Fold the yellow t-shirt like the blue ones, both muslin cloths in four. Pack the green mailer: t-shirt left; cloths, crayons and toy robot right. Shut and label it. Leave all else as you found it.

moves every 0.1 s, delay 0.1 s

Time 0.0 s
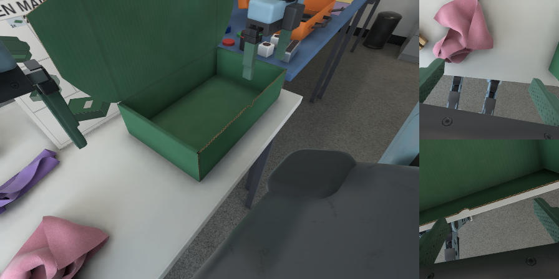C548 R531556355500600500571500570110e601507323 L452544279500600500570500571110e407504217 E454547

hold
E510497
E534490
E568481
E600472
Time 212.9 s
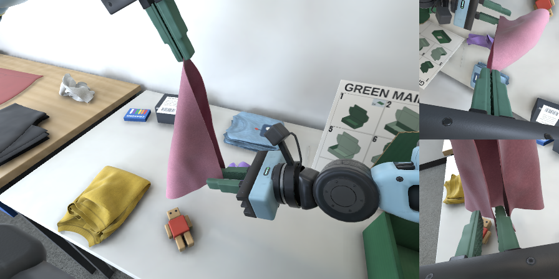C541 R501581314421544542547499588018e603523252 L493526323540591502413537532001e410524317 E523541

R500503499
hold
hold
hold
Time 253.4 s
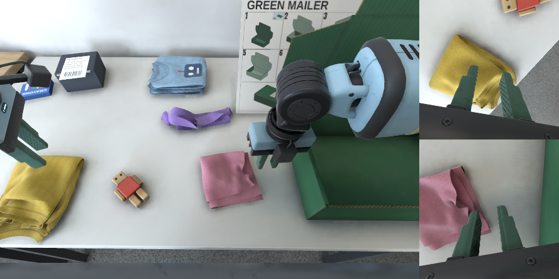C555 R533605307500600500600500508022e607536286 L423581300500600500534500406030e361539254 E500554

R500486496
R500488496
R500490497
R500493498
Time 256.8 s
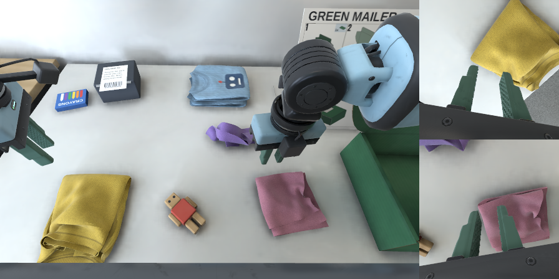C555 R533597306502600503599498514022e607532286 L426582301501600500538500408030e363539257 E500554

R500500504506488498500 L520503513499492499500
R500500505506487498500 L522504514500491499500
R500501504506487498500 L522504514500491499500
R500502504506487498500 L522505514500491498500
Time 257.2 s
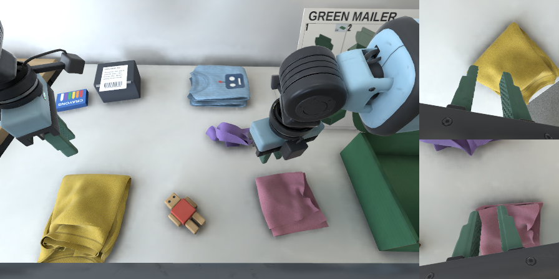C555 R533597308503599512595493530022e607532286 L435583307502600500549499413030e369540266 E500554

R500502505507487498500 L522505513500491498500
R499501504507487498500 L522505513500491499500
R499501504507488497500e499495500 L522505513500491499500e515499517
R499501505506488497500 L521505513500491499500
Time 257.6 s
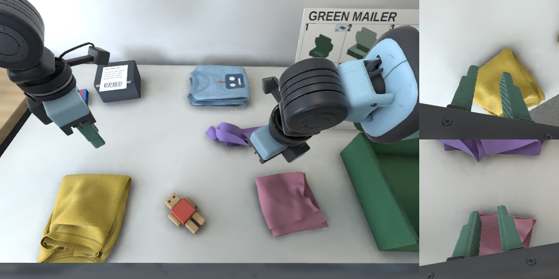C555 R533597310503597523587486547022e607532286 L444585313504600499561497421030e376542275 E500554

R499501504506487498500 L521504513500491499500
R499501504507487498500 L522505513500491498500
R500502504507487498500 L522506512500491498500
R500502505506488497500 L522506512500491499500
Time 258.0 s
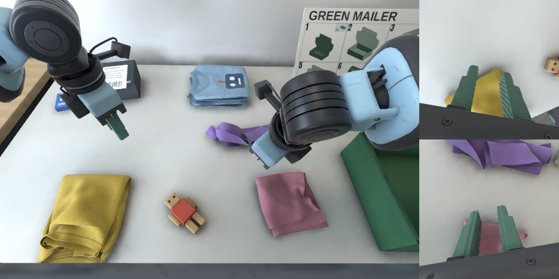C555 R533598312502594534574476563022e608530286 L455588319506600500572495431030e385542283 E500554

R500502505506489495503 L522506512499491499500
R499502504507489494500 L522506512499491499500
R500502504507489493500 L521507512500492499500
R500501504507489493500e493494503 L522507511500492498500
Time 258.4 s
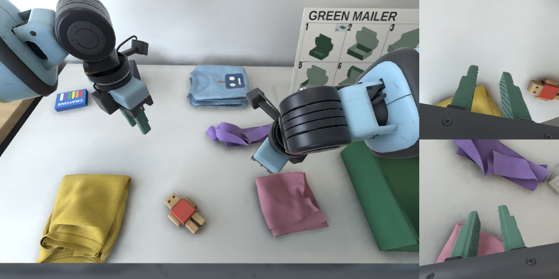C555 R533599313502591542562466571025e607530286 L464590323507600499580494440030e391544287 E500554

R500502504506489493500 L522507511499491498500
R499503504506489493500 L522507511499491499500e519500510
R500503505507489493500 L522508511499491499500
R500503505507489493500 L522508511500491499500
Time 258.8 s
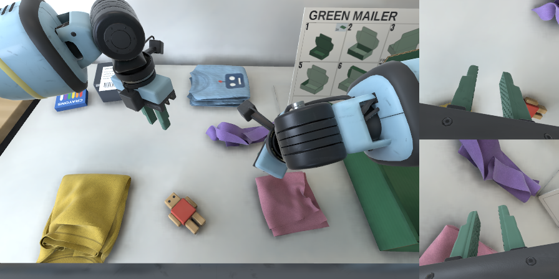C555 R533600316504585552543451576025e604529288 L474593329509600499588491453030e402545293 E500554

R499503504506489493500 L522509511500491499500
R499503504507490493500 L522508511499491498500
R500503504507490493500 L522509510499491498500
R499503504506489493500 L522509510500492499500
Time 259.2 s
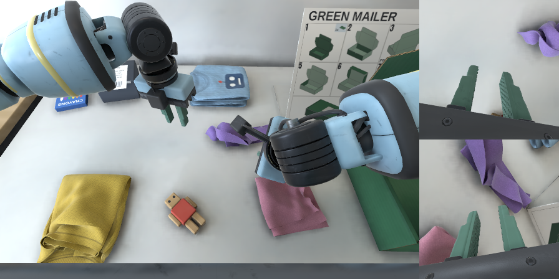C555 R532601318504579561525440576025e602529289 L484597333512599499593489466030e411548297 E500554

R499503504506489494500 L521509510500492499500
R500503504506491494500 L518508509499492499500
R500503503505493495500 L516507507499493499500
R499502502504494496500 L513506505500495499500
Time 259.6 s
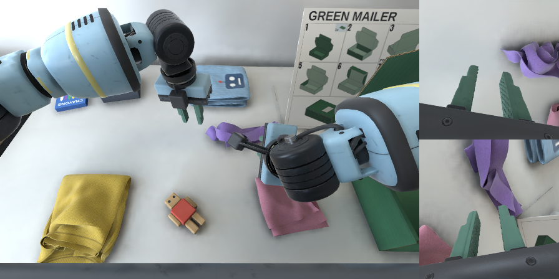C555 R532602319502574567509433573025e601529289 L492601337513599499596488476030e418550298 E500554

R499502501503495497500e497496502 L509504504500497499500
L505502502e504498501
R500500500 L501500501500499500500
L500499501
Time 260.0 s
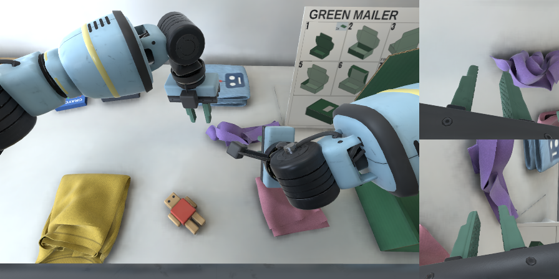C555 R532603320501571571501429571025e600528290 L496602338514599499597486481030e422550299 E500554

hold
hold
hold
R499500502 L499502500
R499500503 L498505501
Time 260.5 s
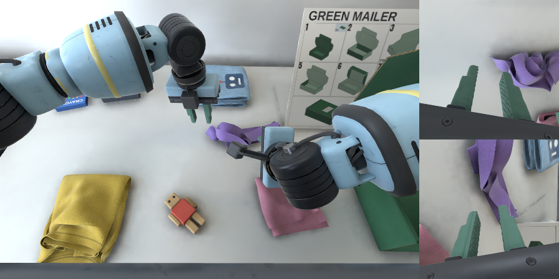C555 R532603320501571571501429571025e600528290 L496603339514599500597487482030e422550299 E500554

R498501504 L497509502
R498502506 L497511502
R497503507 L498512501
R497503507 L499512501
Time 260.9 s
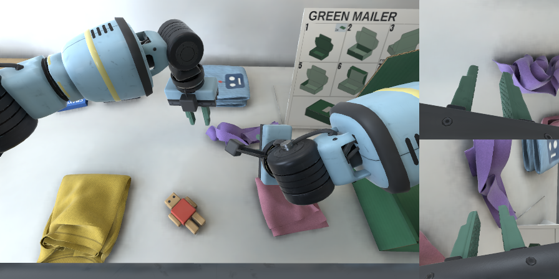C555 R531603322501571571501429571025e599528290 L495606339514599500597487482030e421552299 E500554

R498504508 L499512501
R499504509 L500512501
R499505509 L501510501501500499500
R499506509 L502509501
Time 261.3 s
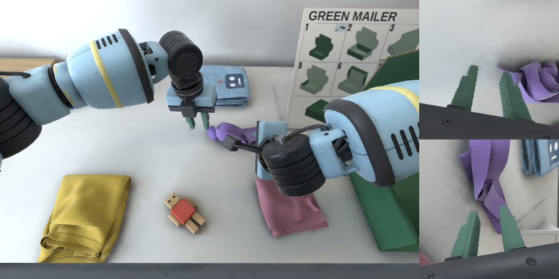C555 R530605325501571571501429571025e598529291 L495611340514599500597487482030e422555298 E500554

R499508509 L504509500500500500500
R499509509 L506508499
R500509508 L506506499
R500508507 L506505500
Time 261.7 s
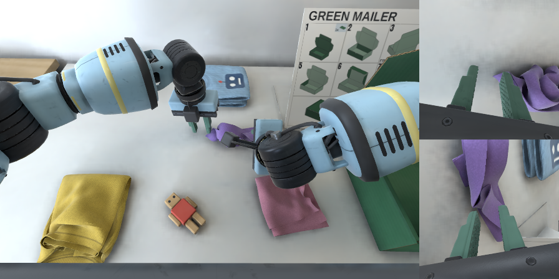C555 R530609330501571571501429571025e597532292 L497615339514599500597486482030e424557298 E500554

R500507506 L505504499
R500505504 L504502499
R500503502
hold
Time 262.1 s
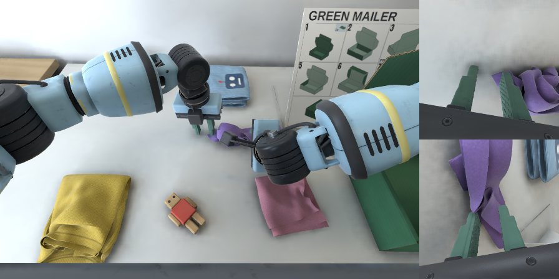C555 R530611332501571571501429571025e597534292 L499617339514599500597486482030e425558298 E500554

hold
hold
hold
R500500501500500500495
R500501502500500500485
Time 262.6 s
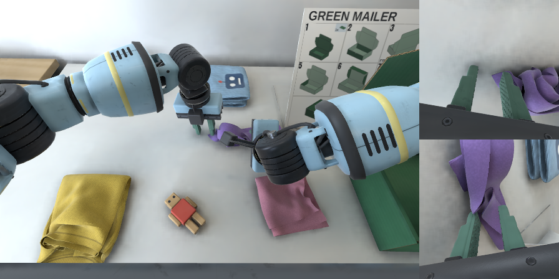C555 R530612332501571571501429571025e597534292 L499617339514599500597486482030e425558298 E500554

R500502502
R500502501
hold
hold
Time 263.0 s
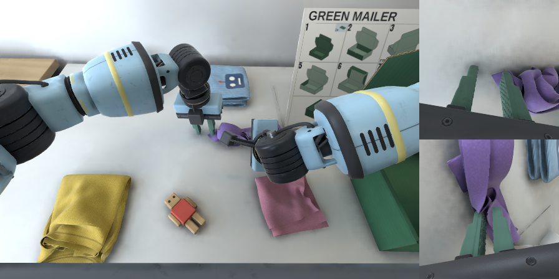C555 R530612333501571571501429571010e597534292 L499617339514599500597486482030e425558298 E500554

R500500500500500500495
R500500500500500500495
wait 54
L500501500
L500502500
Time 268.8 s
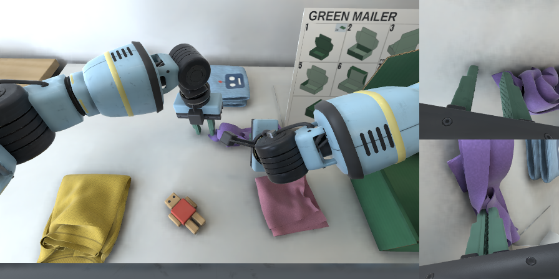C555 R530612333501571571501429571002e597534292 L499617339514599500597486482030e425558298 E500554

L501502500
L501502500
L500503500
L500503500
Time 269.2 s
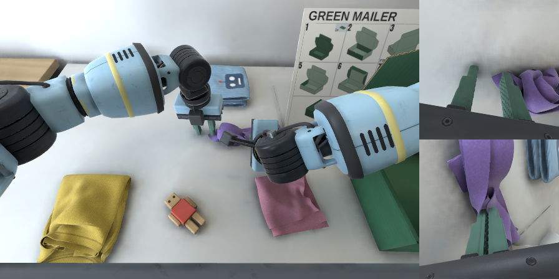C555 R530612333501571571501429571002e597534292 L499618339514599500597486482029e425558298 E500554

hold
hold
L501503500500500500495
L501502499
L503502499500500499493
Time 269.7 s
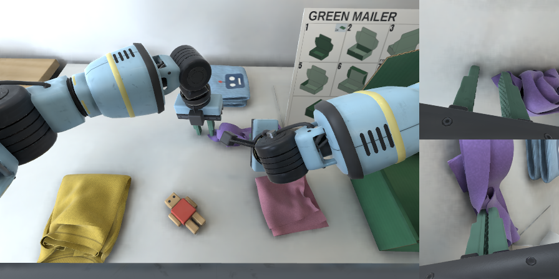C555 R530612333501571571501429571002e597534292 L499618339514599500597487482025e426558298 E500554

L504501499
L504501499500500500495
hold
L503501500500500500494
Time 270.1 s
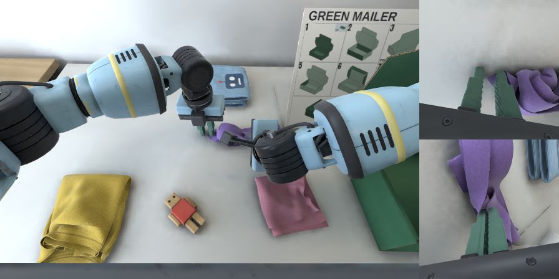C555 R530612333501571571501429571002e597534292 L500618339514599500597487482015e426558298 E500554

L503501500
L503501500500500499497
L502501500
L502500500500500500495
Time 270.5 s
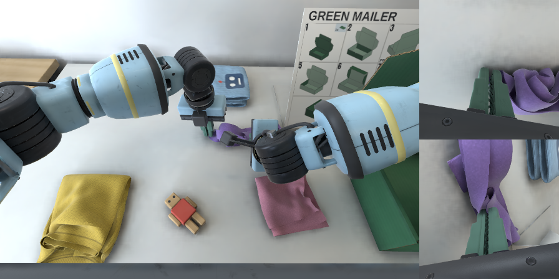C555 R530612333501571571501429571002e597534292 L501618339514599500597486482003e427559298 E500554

L503501499
L502501500
hold
hold
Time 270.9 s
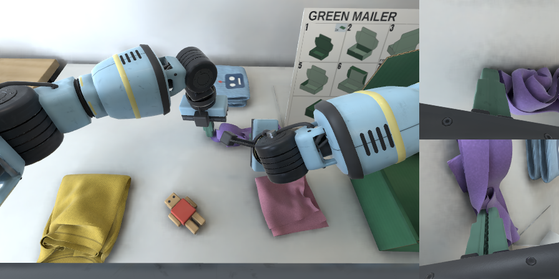C555 R530612333501571571501429571002e597534292 L502618339514599500597486482000e428559298 E500554

hold
L500501500500500501500
L500502500500500503500
L499502500500500505500
L499502500500500506500
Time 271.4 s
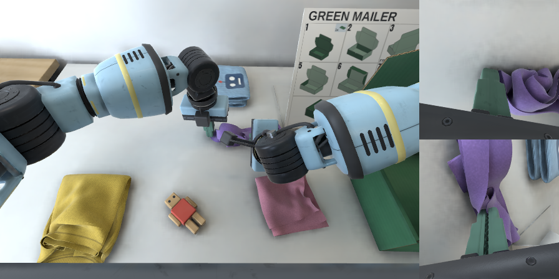C555 R530612333501571571501429571002e597534292 L502618339511599500598489482000e429558299 E500554

L499502501500500507500
L498502501500500508500
L498502501500500509500
L497502501500500508500
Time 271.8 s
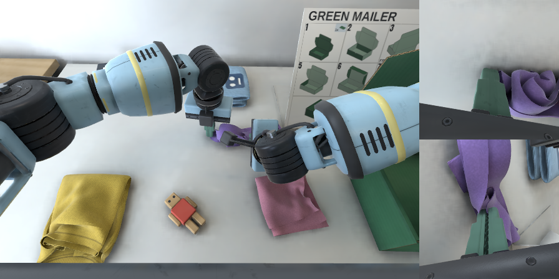C555 R530612333501571571501429571002e597534292 L501618339501600500598499482000e434557299 E500554

L495502501
L493502501500500502500
L489503501
L486503500
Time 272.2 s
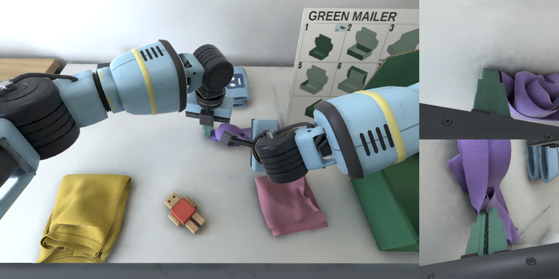C555 R530612333501571571501429571002e597534292 L499618339495600500598505481000e435556299 E500554

L485503500
L486503501
L488503501
L490503500
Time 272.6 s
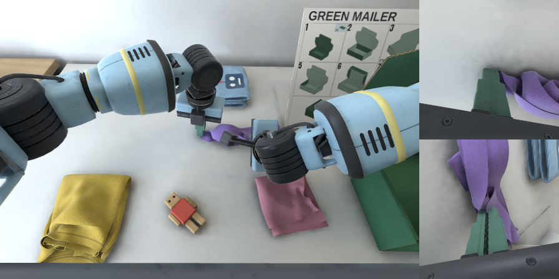C555 R530612333501571571501429571002e597534292 L494618340495600500598505481000e431556299 E500554

hold
hold
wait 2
L495503500
L492503500
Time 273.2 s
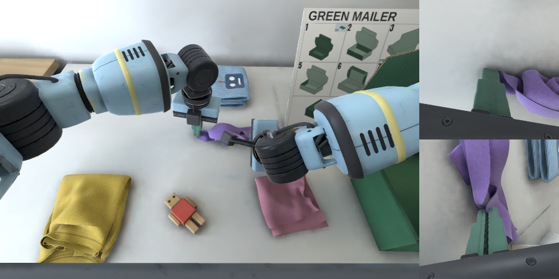C555 R530612333501571571501429571002e597534292 L492618340495600500598505481000e429556299 E500554

L488503501e491497499
L485503501
L482503501
L481503500
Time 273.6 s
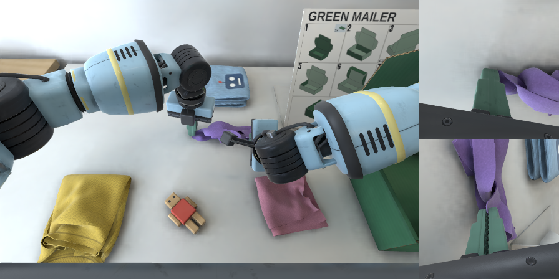C555 R530612333501571571501429571002e597535292 L488618340495600500598505481000e425555299 E500554

L481503500
L481503500
L482503500
L483503500
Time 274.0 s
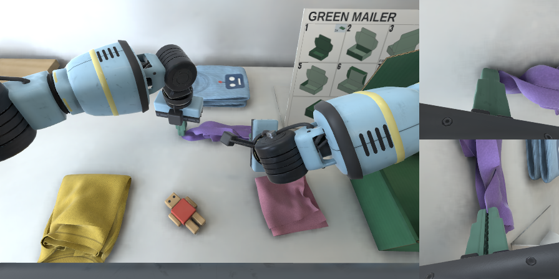C555 R530613333501571571501429571002e597535292 L480618340495600500598505481000e418555298 E500554

L487503500
L490503500
hold
hold
